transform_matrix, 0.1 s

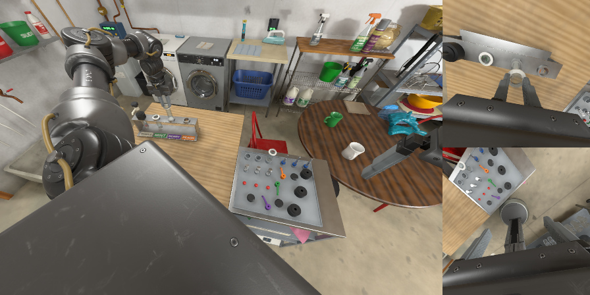R 367 -123 1359, 0 0 -100, 0 -100 0, 110. L 410 725 1085, 0 0 -100, 58 -82 0, 27. Base. Head 42 53. Camera 106 50 1588, 45 40 -80, 66 -75 0
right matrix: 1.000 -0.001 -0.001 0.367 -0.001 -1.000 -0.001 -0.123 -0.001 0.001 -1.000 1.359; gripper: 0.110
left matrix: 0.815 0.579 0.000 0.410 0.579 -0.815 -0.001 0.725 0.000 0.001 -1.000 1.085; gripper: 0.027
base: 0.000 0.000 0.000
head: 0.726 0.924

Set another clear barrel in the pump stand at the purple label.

right matrix: 1.000 -0.001 -0.001 0.367 -0.001 -1.000 0.000 -0.123 -0.001 0.000 -1.000 1.359
left matrix: 0.815 0.579 0.000 0.410 0.579 -0.815 0.000 0.725 0.000 0.001 -1.000 1.076; gripper: 0.021
